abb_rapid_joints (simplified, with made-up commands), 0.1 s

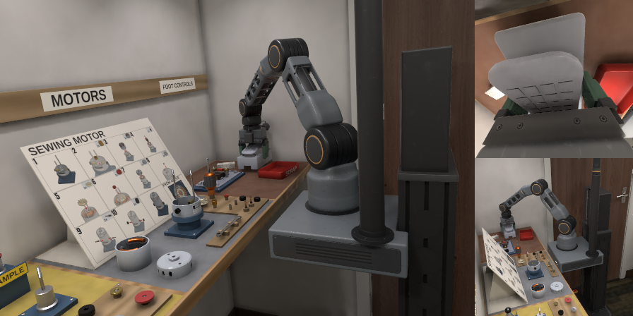R joints 40 31 95 0 54 49, 435 -310 913, 1 0 -100, -100 -3 -1, 83. Torso joints 452. Base. Camera -158 949 1230, 46 -86 -23, -89 -45 -10
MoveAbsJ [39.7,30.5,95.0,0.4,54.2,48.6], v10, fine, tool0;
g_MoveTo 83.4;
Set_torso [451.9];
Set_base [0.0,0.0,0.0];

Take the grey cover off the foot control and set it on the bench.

MoveAbsJ [39.7,30.9,95.1,0.4,53.6,48.6], v20, fine, tool0;
g_MoveTo 73.4;
Set_base [0.2,0.0,0.0];
